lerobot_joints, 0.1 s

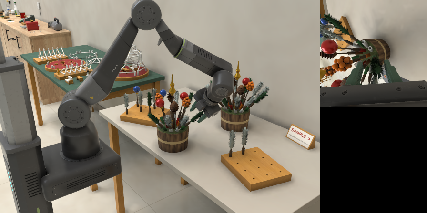R joints 29 46 74 35 83 -45, 516 -165 193, 1 64 -77, 8 -76 -64, 48. Torso joints 467. Base. Camera -312 -1103 756, 52 76 -39, 82 -57 -3
{"j1.pos": 28.7, "j2.pos": 46.1, "j3.pos": 73.9, "j4.pos": 35.1, "j5.pos": 82.6, "j6.pos": -45.0, "grip.pos": 43, "t1.pos": 466.6, "forward.pos": 0.0, "left.pos": 0.0, "turn_left.pos": 0.0}

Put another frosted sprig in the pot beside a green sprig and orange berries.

{"j1.pos": 28.7, "j2.pos": 46.1, "j3.pos": 73.9, "j4.pos": 35.1, "j5.pos": 82.6, "j6.pos": -45.0, "grip.pos": 43, "t1.pos": 466.5, "forward.pos": -0.1, "left.pos": 0.1, "turn_left.pos": 0.0}
